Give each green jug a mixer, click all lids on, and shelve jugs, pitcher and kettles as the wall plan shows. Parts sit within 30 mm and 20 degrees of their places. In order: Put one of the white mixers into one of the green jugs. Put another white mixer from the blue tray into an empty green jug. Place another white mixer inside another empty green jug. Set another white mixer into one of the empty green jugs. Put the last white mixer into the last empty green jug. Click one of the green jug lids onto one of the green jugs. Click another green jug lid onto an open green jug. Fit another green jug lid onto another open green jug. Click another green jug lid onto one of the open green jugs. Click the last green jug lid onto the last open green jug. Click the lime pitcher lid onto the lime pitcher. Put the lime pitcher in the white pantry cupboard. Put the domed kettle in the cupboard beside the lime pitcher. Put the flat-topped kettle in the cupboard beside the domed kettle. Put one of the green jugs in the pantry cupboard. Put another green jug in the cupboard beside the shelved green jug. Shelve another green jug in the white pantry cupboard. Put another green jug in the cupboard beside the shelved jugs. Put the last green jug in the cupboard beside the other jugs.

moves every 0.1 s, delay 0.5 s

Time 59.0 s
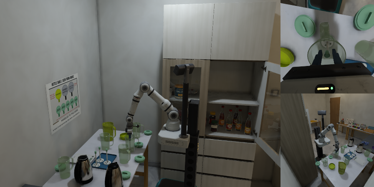C516 R466781808500600500499500400034e507637807

R479468475499495500500
R470483464498493500500
R465495459498493500500
R464502457498492500500
R463504457499492500500
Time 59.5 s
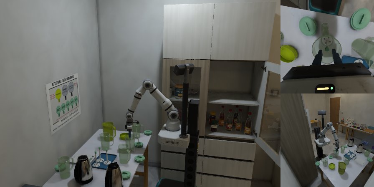C516 R466771808500600500499500400034e514631807

R463504457499493500500
R463504457500493499500
R464504457500493500500
R464504457500493500500
R464504457500493501500
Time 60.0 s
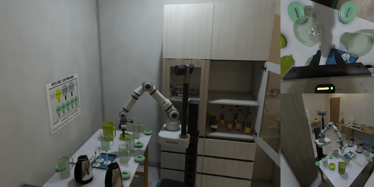C516 R451762790500600497510497401044e512632798

R464505457500493501500
R466507460501494501500
R469508466501495501500
R477507476501497501500
R485505486501498501500
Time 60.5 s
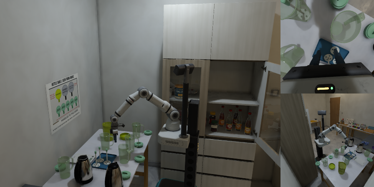C516 R431765766502600498524497403044e502646787

R493503494
hold
hold
hold
hold
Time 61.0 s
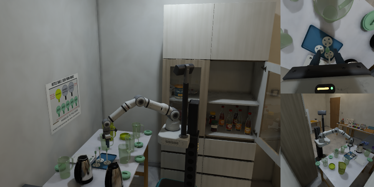C516 R416768749501600500533499405044e493663776

R500505500
R500511501
R499520501
R499526502
R499524501
R500517501
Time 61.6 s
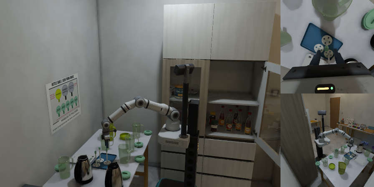C516 R414769748500600500533500406044e492666775

R500507500
hold
R500500500
R500500500500500500460
R500500500500500500460
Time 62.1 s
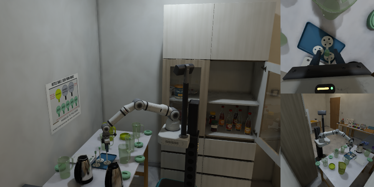C516 R414780748500600500533500406044e490672775

R500500500500500500460
R500500500500500500460
hold
hold
hold
hold
